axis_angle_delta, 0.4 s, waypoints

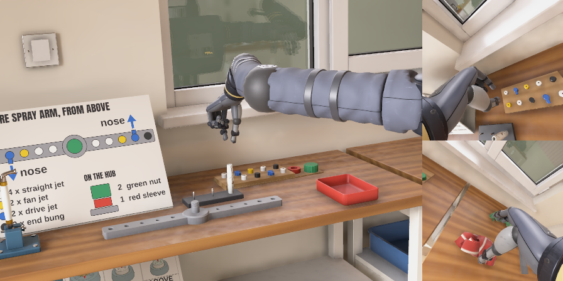R 558 -155 1052, 0 0 -100, 100 0 0, 96, tips 15 -12 123, 21 106 124, 4 106 125, -13 107 122, -28 104 102. L 710 461 935, 0 0 -100, -91 -41 0, 11, tips 15 -28 124, 15 -65 125, 6 -44 74, -10 -40 66, -21 -39 60. Base. Camera -806 761 1314, 96 -16 -24, -18 -98 -6

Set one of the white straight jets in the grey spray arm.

right position: 0.0 0.0 -0.1
left position: 1.6 1.0 -4.4; rotation: -0.01 0.16 0.99 0.5; thumb: 0.1 0.1 0.0; index: 0.0 0.0 0.0; middle: 0.0 0.0 0.1; ring: 0.0 0.0 0.1; little: 0.0 0.0 0.0
base: 0.0 0.0 0.0
